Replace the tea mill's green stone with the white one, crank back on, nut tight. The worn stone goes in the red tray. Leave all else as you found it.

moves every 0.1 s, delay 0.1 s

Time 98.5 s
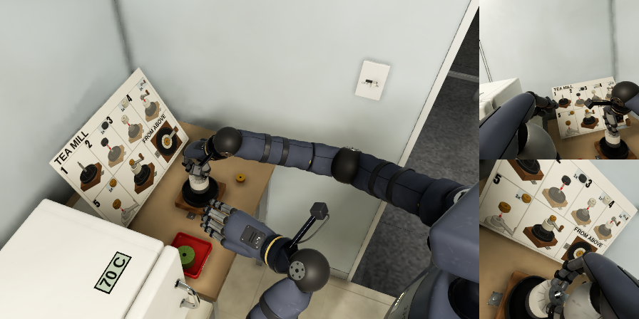C550 R470746445500600502420499560023t515526624i524564625m506565625r490543556l478542551e569713426 L499695375479574564586545476096t515512623i521394624m504394625r487393622l472396602e492728297

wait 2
Rt501512498i499494499m500494498
Rt501500500i500500501m500499500
R500501500t500499500i500501500m500501500
Rt500498500i500503500m500503500
Rt500497499i500504499m500504499
R500498500t500492500i500510500m500509500r500499502l500499501
R500484500t500485500i500517500m500516500r500497503l501498505
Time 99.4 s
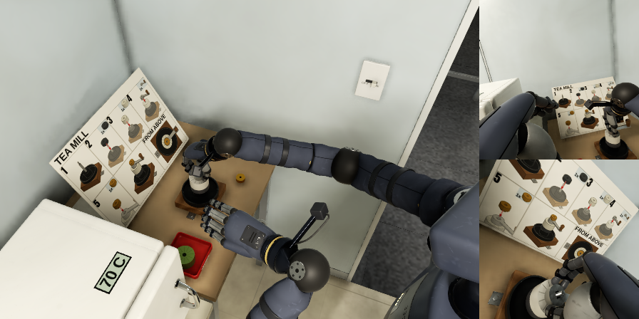C550 R470746445500600502420499560031t515522624i524568625m506569625r490543556l478542551e569714426 L499695375479574564586545476096t515512623i521394624m504394625r487393622l472396602e492728297

R502470500i500515500m500515500r500498506l500499504
R513465501r500499504l501498504
R525468503l500499504
R538475506499499500500i500501500r500500502l501499504e530496521
R546484507r500500502
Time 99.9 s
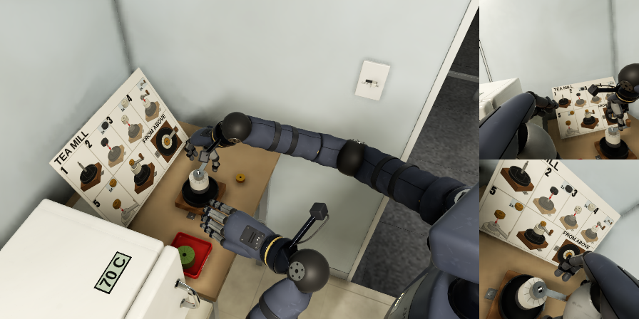C550 R477732446500600503420498560062t515508624i524585625m506585625r490540562l478539557e572710430 L499695375479574564586545476096t515512623i521394624m504394625r487393622l472396602e492728297

R548498510499499499500r500500502
R544511513499499499500r500500502
R532528515r500500502l500500501
R520541517499499500500m501500500r500500502
R512548517
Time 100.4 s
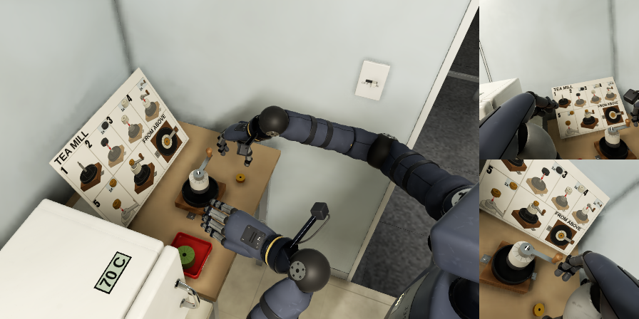C550 R498737452500600501419499559062t515508624i524585625m506586625r490540565l479539559e593714438 L499694375479574564586545476096t515512623i521394624m504394625r487393622l472396602e492728297

R509548517499499500500
R508548517
R507545516499499500500
R505528509
R501510503
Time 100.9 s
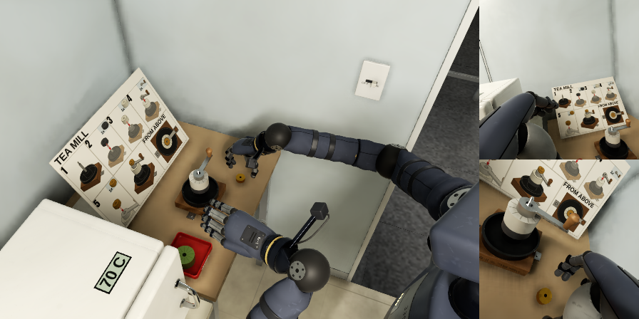C550 R503762461500600499418501557062t515508624i524585625m507586625r490540566l479539560e602721436 L499695375479574564586545476096t515512623i521394624m504394625r487393622l472396602e492728297

R500500500
hold
hold
hold
R497510502501500500500t500510501i500492500m500492500
R494518503t500513501i500488500m500488500
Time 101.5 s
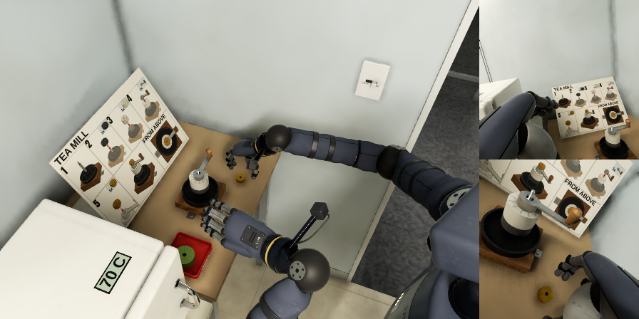C550 R503762461500600500418500557062t515508624i524585625m507586625r490540566l479539560e602722435 L499695375479574564586545476096t515512623i521394624m504394625r487393622l472396602e492728297

R494520502t500512500i500488500m500488500
R497517501t500510500i500488500m500488500
R499515500t500510500i500487500m500488500
R500512500t500509500i500494500m500489500
R500507500t500504500i499494500m500495500
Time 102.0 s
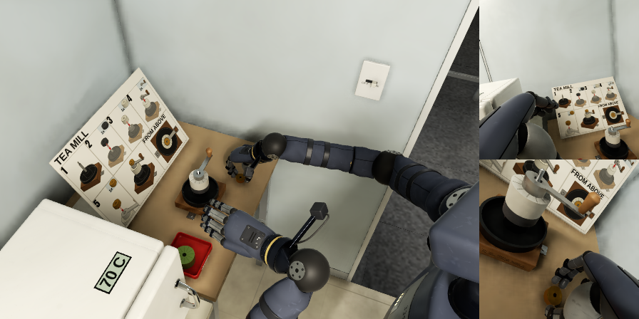C550 R501772462500600500418500557028t515525625i524567626m507568625r490540566l479539560e600725433 L499695375479574564586545476096t515512623i521394624m504394625r487393622l472396602e492728297

Rt500503499i499497499m499498499
Rt501510497i499494498m499495497r500500498l500501498
Rt501517494i499492497m499492496r500500497l501500497
R501501500t501519494i499492497m500491496l501500497
Ri499491498m500491497r500500497l501501497
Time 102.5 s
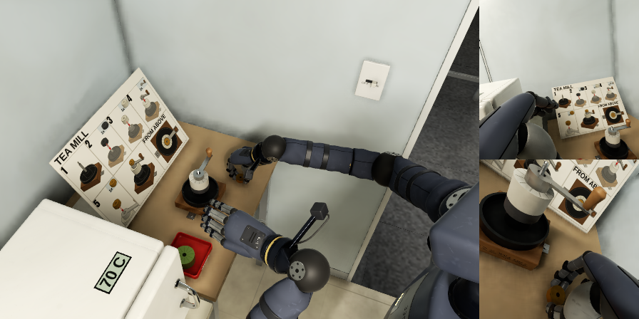C550 R501773462500600500418500557021t515527624i524563625m506564625r490540564l479539558e600726433 L499695375479574564586545476096t515512623i521394624m504394625r487393622l472396602e492728297

Rr500500497l501500497
Rl500500498
Rr500500497l500500498
R500498500e500496503
R500483499r500501497l500501498
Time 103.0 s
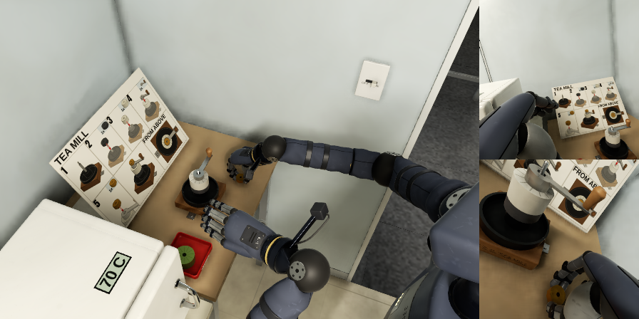C550 R501773462500600500418500557021t515528624i524562626m506565625r490540560l479539554e600726433 L499695375479574564586545476096t515512623i521394624m504394625r487393622l472396602e492728297

R499465497500498500500
R496452492500496500500
R495448488500495500500r499501499l500501499
R495446486500494500500
R494446486500494500500
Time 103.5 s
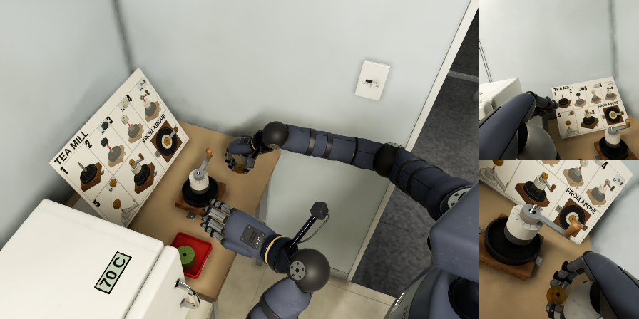C550 R500756459500600501415500553021t515528624i524562626m506565625r490541557l479541552e600720436 L499695375479574564586545476096t515512623i521394624m504394625r487393622l472396602e492728297

R492447486500494500500r500501499l500501499
R488450484499493500500
R474466484499492500500
R460485485500492499500
R452504487500493499500
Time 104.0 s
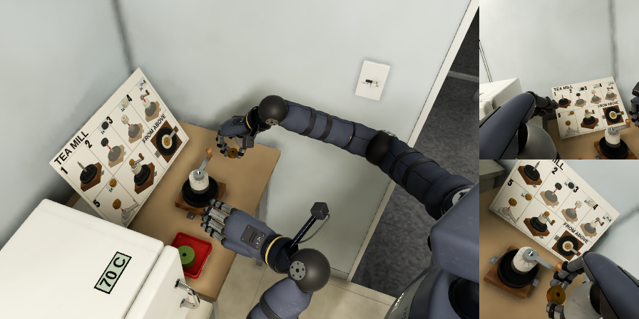C550 R493730452499600500409499542021t515528624i524562626m506565625r490542556l478542551e590711438 L499694375479574564586545476096t515512623i521394624m504394625r487393622l472396602e492728297

R452514490500495500500
R462518490500497501500
R474515490501498501500
R487509494
R496503498
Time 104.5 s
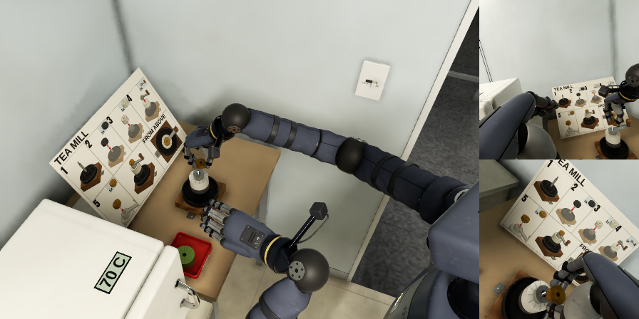C550 R472736445501600500406501534021t515528624i524562626m506565625r490542556l478542551e571709430 L499695375479574564586545476096t515512623i521394624m504394625r487393622l472396602e492728297

hold
hold
R500500500
hold
R500501499500500502500
R500502499499500504500
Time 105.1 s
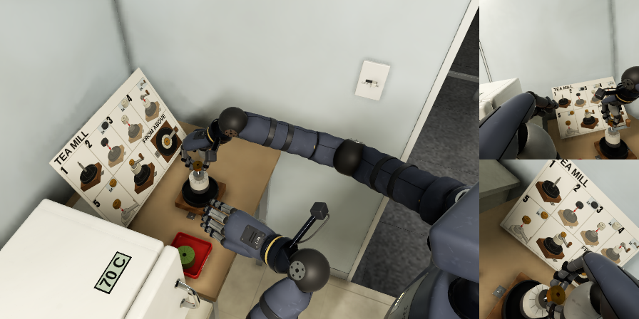C550 R471737445500600501406500534021t515528624i524562626m506565625r490542556l478542551e570709429 L499695375479574564586545476096t515512623i521394624m504394625r487393622l472396602e492728297

R501504500e506503503
R500504501e504500502
R500505500
R500506499
R500507499
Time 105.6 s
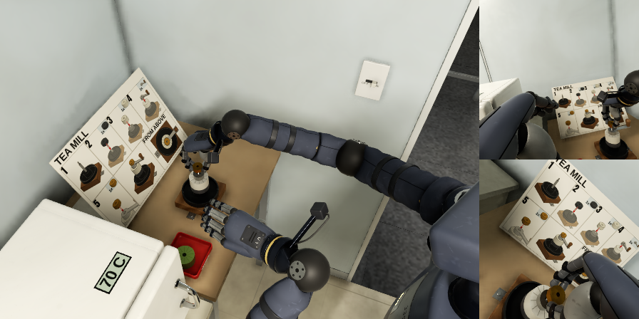C550 R470739445497600500406497534021t515528624i524562626m506565625r490542556l478542551e572711430 L499695375479574564586545476096t515512623i521394624m504394625r487393622l472396602e492728297

R500506500500502501500
R500504500500511501500t502517495i498491497m500490496r500501500
R500501500500519500500
R500501500500515499500
hold
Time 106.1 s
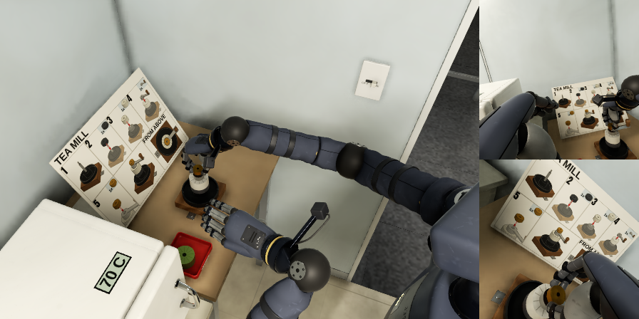C550 R470741445496600500412496547020t514528624i524562625m507565625r490543556l478542551e572712428 L499694375479574564586545476096t515512623i521394624m504394625r487393622l472396602e492728297

R501501500500501500500
hold
R500501500t502513497i498493498m499492497
R498501502500500498500t501504499i499498499m500497499
R496500504499500496500t500499500i500501500m500501500
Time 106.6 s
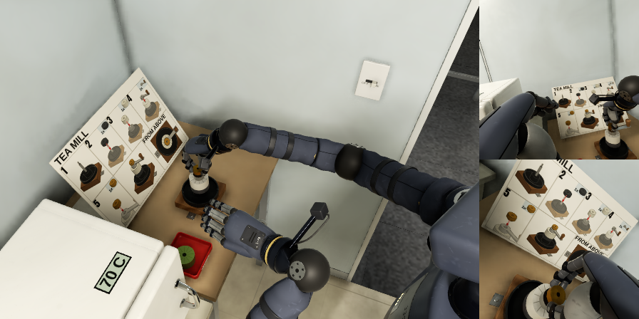C550 R470741445496600500415496552021t514528624i524562625m507565625r490543556l478542551e571712428 L499695375479574564586545476096t515512623i521394624m504394625r487393622l472396602e492728297

R495501505t500499500i500502500m500503500
R493501504t500499499i500504500m500505500
R490501500t500499499i500505500m500505500
R488500497t500499499i500509500m500505500r500499502l501498502
R485500498t501502500r500498506l500499503
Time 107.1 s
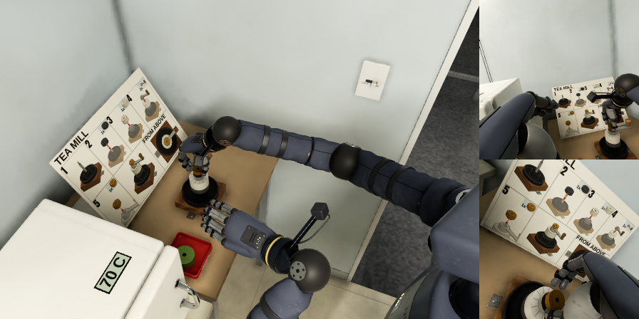C550 R468741446500600499415501552034t514518624i524565625m507569625r490543556l478542551e567710426 L499694375479574564586545476096t515512623i521394624m504394625r487393622l472396602e492728297

R484500502t502505500r500499504l501498506
R487500508t502508500r500499503l500499503
R491501512t500511499r500500502l501498503
R498500516t497511499l501499503
R505500517t494510499r500500502
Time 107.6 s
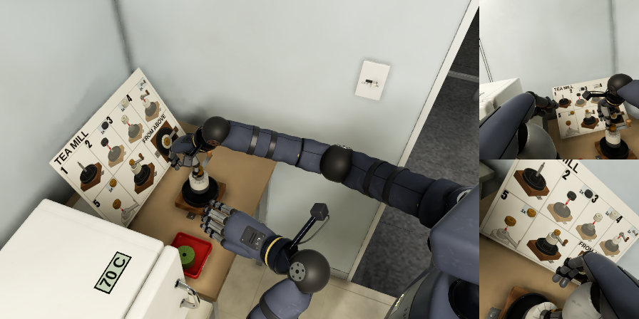C550 R461742447500600499415501552042t520515625i524572625m507572625r490541561l478539556e561707422 L499694374479574564586545476096t515512623i521394624m504394625r487393622l472396602e492728297

R512500516t491507499r500500502l500500502
R516501512t488501500r500500502
R519502506t487493501r500500502 L502500502
R518502498t489486502
R512502490t493481503r500499501
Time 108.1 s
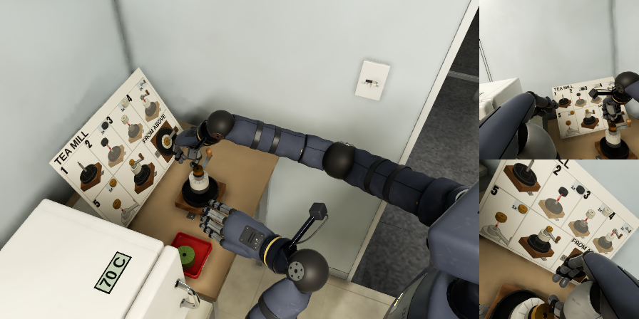C550 R465741452499600500415500553021t515536621i524572625m507572625r490541565l479539559e565707425 L498695375479574564586545476096t515512623i521394624m504394625r487393622l472396602e492728297

R504501484t499483502 L500499498
R496499485t502490501
R491500487t504495501
R488500493t506501500
R487500498t506505500
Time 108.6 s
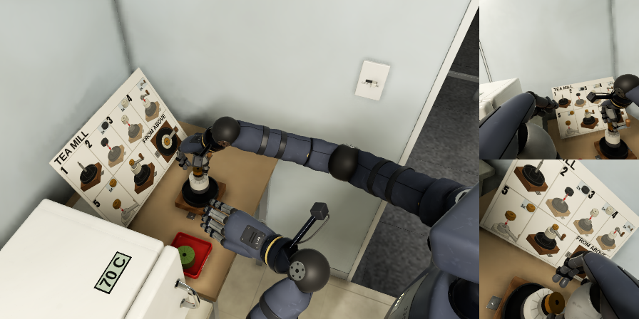C550 R467742446500600500415500552045t509513624i524572625m507572625r490540566l479539559e567710425 L499695375479574564586545476096t515512623i521394624m504394625r487393622l472396602e492728297

R488500505t505507500
R489500510t503510500
R494501514t501512499
R500501516t497513499
R507501517t494511499
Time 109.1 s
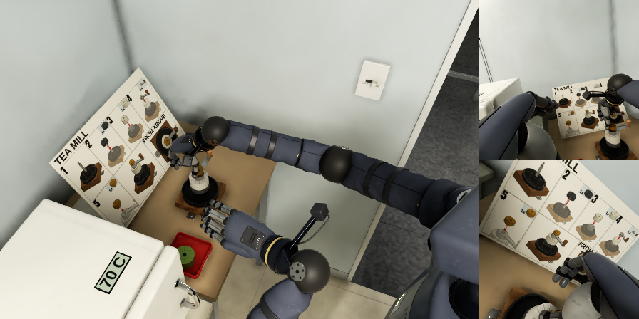C550 R461742447500600499415500552042t521515625i524572625m507572625r490540566l479539559e561707422 L499694374479574564586545476096t515512623i521394624m504394625r487393622l472396602e492728297

R513501515t491507499
R518502510t488500500 L502500502
R520502503t487492501e518507513
R517502496t489485502
R511503487t494480503 L501499499
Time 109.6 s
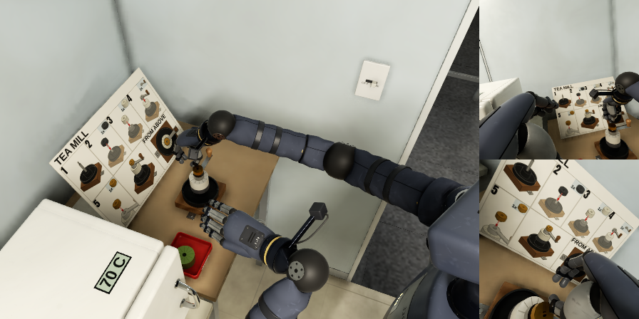C550 R466741452499600500415499553020t515537621i524572625m507572625r490540566l479539559e565708426 L499695375479574564586545476096t515512623i521394624m504394625r487393622l472396602e492728297

R502502483t499482502
R495500485t503487501
R490500489t504493501
R487500494t505498501
R487500501t505504500 L500500500
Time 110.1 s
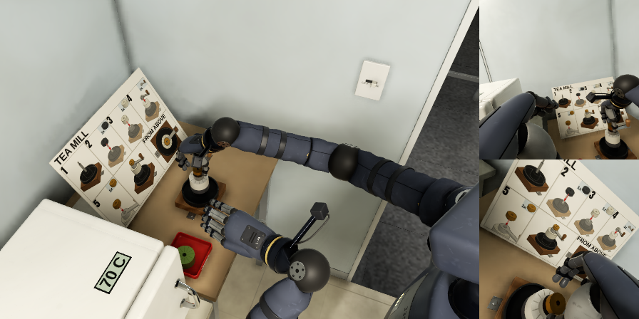C550 R467742445500600499415500552045t510513624i524572625m507572625r490540566l479539559e566710426 L499695375479574564586545476096t515512623i521394624m504394625r487393622l472396602e492728297

R488500507t504508500 L500500500
R492501511t502510500
R497501515t499512499
R503501517t496513499
R509501517t492512499
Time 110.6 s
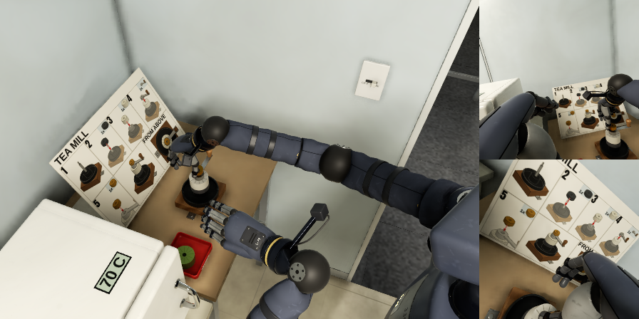C550 R461742447500600499415500552044t522513625i524572625m507572625r490540566l479539559e561706422 L499694374479574564586545476096t515512623i521394624m504394625r487393622l472396602e492728297

R515501514t489508499
R519503509t486501500 L502500502
R520503501t486492501
R516503493t489485502 L502499501
R507503485t495481503 L501499499
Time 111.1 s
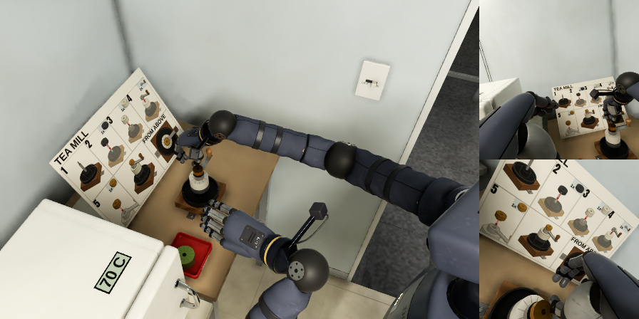C550 R465741452499600500415499553021t516537621i524572625m507572625r490540566l479539559e566708426 L498695375479574564586545476096t515512623i521394624m504394625r487393622l472396602e492728297

R501501484t500485502
R498500489t503490501 L498500498
Rt505495500
R500500500t506502500
Rt505505500
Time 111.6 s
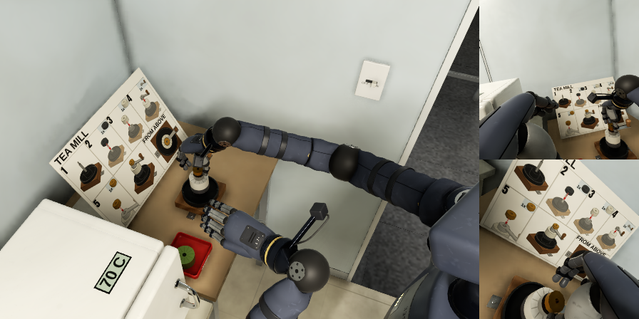C550 R468742446500600500415500552043t510514624i524572625m507572625r490540566l479539559e568711426 L499695375479574564586545476096t515512623i521394624m504394625r487393622l472396602e492728297

Rt504506500 L501500500
R496499497t503507500
R490499494t503507500
R486500497t503508500
R485501502t501508499
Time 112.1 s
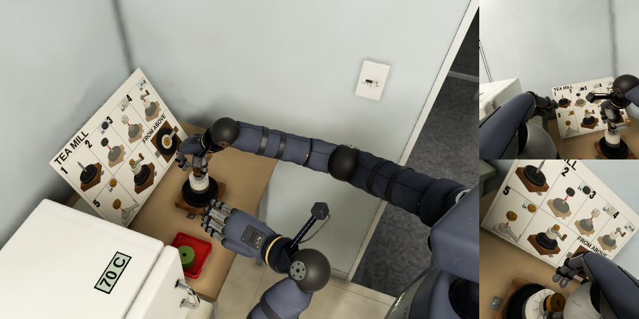C550 R467742445500600499415500552042t515516625i524572625m507572625r490540566l479539559e566710425 L499694375479574564586545476096t515512623i521394624m504394625r487393622l472396602e492728297

R488501508t500510499
R492501512t498510499
R498501516t497509499
R504501517t494506499
R511501514t492502500
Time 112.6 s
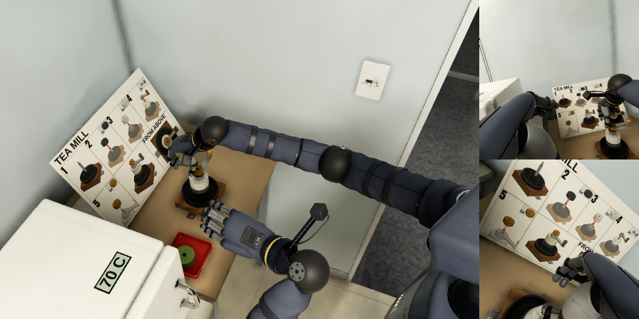C550 R461742448499600499415500552033t521525624i524572625m507572625r490540566l479539559e560707422 L499695374479574564586545476096t515512623i521394624m504394625r487393622l472396602e492728297

R515502510t491496500
R516502504t491491501
R516502497t493486502e516506510
R512502490t496483502
R507501485t500483502
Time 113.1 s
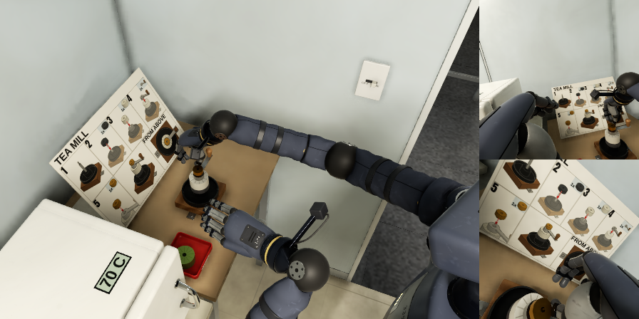C550 R467742452499600500415500552026t510531622i524572625m507572625r490540566l479539559e566708426 L499695375479574564586545476096t515512623i521394624m504394625r487393622l472396602e492728297

R500500485t503487501
R493500486t505493501
R489501490t505501501
R488501497t504505500
R488500503t503509500
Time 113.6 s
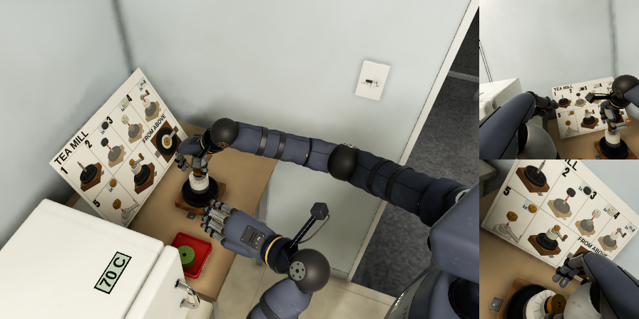C550 R466742445500600499415500552045t513512625i524572625m507572625r490540566l479539559e566710425 L499695375479574564586545476096t515512623i521394624m504394625r487393622l472396602e492728297

R489500508t501510499
R492501512t499512499
R498501516t497512499
R505501516t494510499
R511501515t492505499
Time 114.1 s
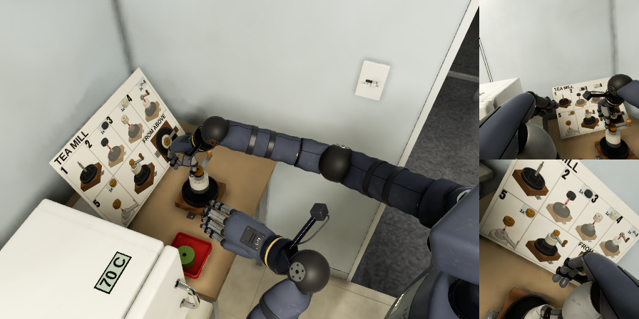C550 R461742448500600499415500552035t521522624i524572625m507572625r490540566l479539559e561706422 L499695374479574564586545476096t515512623i521394624m504394625r487393622l472396602e492728297

R515501511t490499500
R518502506t490493501
R516502497t492488502
R512502490t496485502
R505501485t500486502
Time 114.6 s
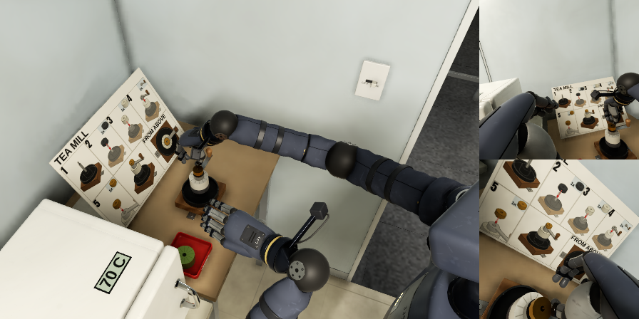C550 R467742452499600500415500553026t510532623i524572625m507572625r490540566l479539559e566708426 L499695375479574564586545476096t515512623i521394624m504394625r487393622l472396602e492728297

R501500485t503488501
R498500488t506494501
R499500495t507498500
Rt506501500
Rt503505500
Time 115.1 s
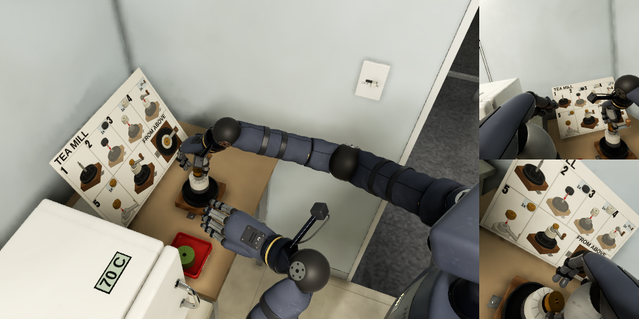C550 R468742446500600500415500552042t513515625i524572625m507572625r490540566l479539559e568711426 L499695375479574564586545476096t515512623i521394624m504394625r487393622l472396602e492728297

R501500501t501506500
Rt501507500
R500500501
Rt500507500
Rt500507499
Rt500508499
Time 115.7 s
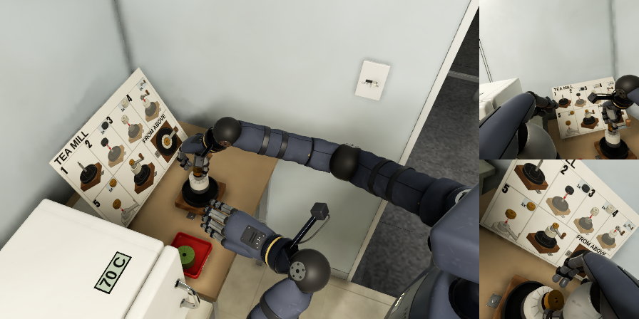C550 R469742446500600499415500552039t516518625i524572625m507572625r490540566l479539559e568711426 L499694375479574564586545476096t515512623i521394624m504394625r487393622l472396602e492728297

Rt500509499
hold
R502500500t500509499
R507500497t500510498
R503500496t499509498
R489500497
R480500499
